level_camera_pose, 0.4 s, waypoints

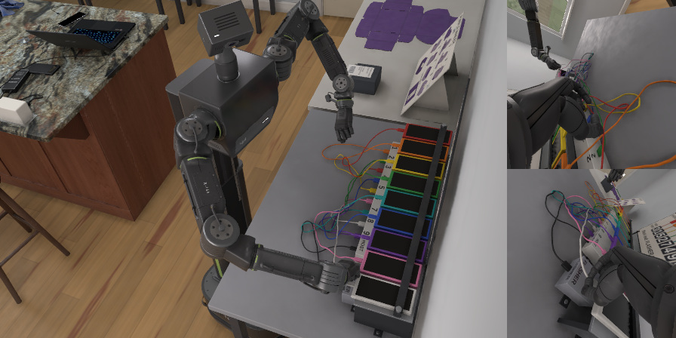R 126 1270 758, 19 98 -8, 39 0 92, 0, tips 17 32 90, 16 43 92, 5 37 55, -8 34 49, -18 33 44. L 205 1255 1350, 32 93 -19, 45 3 89, 13, tips 14 -22 90, 14 -58 92, 6 -37 63, -9 -34 56, -18 -33 50. Base. Camera 1370, -8 71 70, 99 11 0
R531818439519598492539500592000t500500500i500500500m500500500r500500500l500500500 L551814588532593481545503589013t500500500i500500500m500500500r500500500l500500500 B500500500

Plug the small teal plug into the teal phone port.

R531817440519598492539500592012t497487501i498517500m500500504r500501504l500500503 L556813586545588483532502595017t500503501i500498500m500500499l501500499
